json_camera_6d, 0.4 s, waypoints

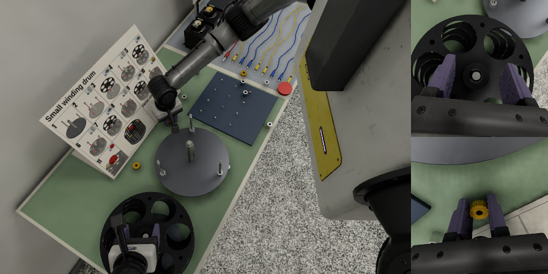R -133 -66 1010, 1 46 89, -86 46 -23, 24. L -158 237 674, -2 -30 95, 100 -3 1, 64. Base. Camera 880, -1 -46 -89
{"right": {"position": [-0.133, -0.066, 1.010], "rotation": [0.516, 0.758, -0.399, -0.856, 0.465, -0.226], "gripper": 0.024}, "left": {"position": [-0.158, 0.237, 0.674], "rotation": [-0.021, -0.954, -0.299, 1.000, -0.026, 0.013], "gripper": 0.064}, "base": [0.000, 0.000, 0.000]}

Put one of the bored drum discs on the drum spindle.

{"right": {"position": [-0.133, -0.065, 1.012], "rotation": [0.518, 0.757, -0.399, -0.855, 0.465, -0.228], "gripper": 0.038}, "left": {"position": [-0.158, 0.237, 0.673], "rotation": [-0.019, -0.955, -0.295, 1.000, -0.023, 0.009], "gripper": 0.064}, "base": [0.000, 0.000, 0.000]}
